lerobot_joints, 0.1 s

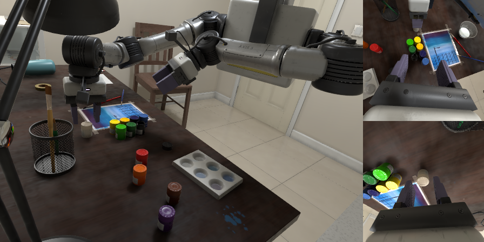R joints 66 29 -54 69 -119 102 149, 650 -260 60, 0 0 -100, 87 -50 0, 43. L joints 89 10 -95 111 41 -63 72, 476 -149 155, 55 -53 -65, -69 -72 0, 65. Torso joints 194. Base. Camera 1026 229 363, -80 -42 -43, -52 84 15
{"right_j1.pos": 65.6, "right_j2.pos": 29.2, "right_j3.pos": -54.2, "right_j4.pos": 68.6, "right_j5.pos": -118.6, "right_j6.pos": 102.3, "right_j7.pos": 149.5, "right_grip.pos": 46, "left_j1.pos": 89.5, "left_j2.pos": 9.5, "left_j3.pos": -95.4, "left_j4.pos": 111.0, "left_j5.pos": 40.8, "left_j6.pos": -62.6, "left_j7.pos": 71.7, "left_grip.pos": 69, "t1.pos": 193.9, "forward.pos": 0.0, "left.pos": 0.0, "turn_left.pos": 0.0}

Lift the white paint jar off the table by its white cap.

{"right_j1.pos": 64.6, "right_j2.pos": 28.9, "right_j3.pos": -54.6, "right_j4.pos": 68.1, "right_j5.pos": -119.2, "right_j6.pos": 100.8, "right_j7.pos": 149.3, "right_grip.pos": 42, "left_j1.pos": 89.5, "left_j2.pos": 9.5, "left_j3.pos": -95.3, "left_j4.pos": 111.0, "left_j5.pos": 40.9, "left_j6.pos": -62.6, "left_j7.pos": 71.7, "left_grip.pos": 69, "t1.pos": 194.0, "forward.pos": 0.1, "left.pos": 0.1, "turn_left.pos": 0.0}
